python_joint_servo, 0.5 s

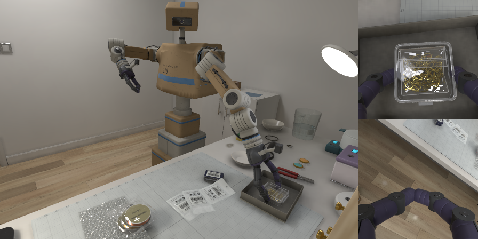R joints 97 5 -83 77 -51 17 138, 419 128 234, -4 74 -67, 85 38 38, 0, tips 0 -10 143, 0 0 142. L joints 92 33 128 57 21 15 -13, 318 802 22, -4 56 -83, 100 6 -1, 61, tips 0 46 146, 0 -32 147. Torso joints 424. Camera 891 1013 428, -61 -72 -32, -77 64 3
right.servo_j([1.695, 0.083, -1.456, 1.349, -0.887, 0.291, 2.407])
right.gripper.move(0.000)
right.move_thumb(0.000, -0.010, 0.143)
right.move_index(0.000, 0.000, 0.142)
left.servo_j([1.611, 0.570, 2.240, 0.994, 0.367, 0.264, -0.235])
left.gripper.move(0.061)
left.move_thumb(0.000, 0.046, 0.146)
left.move_index(0.000, -0.032, 0.147)
torso.move(0.424)

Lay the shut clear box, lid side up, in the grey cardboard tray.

right.move_thumb(0.000, -0.011, 0.143)
right.move_index(0.000, -0.001, 0.143)
left.servo_j([1.612, 0.577, 2.239, 0.991, 0.372, 0.261, -0.238])
left.gripper.move(0.068)
left.move_thumb(0.000, 0.051, 0.146)
left.move_index(0.000, -0.037, 0.147)
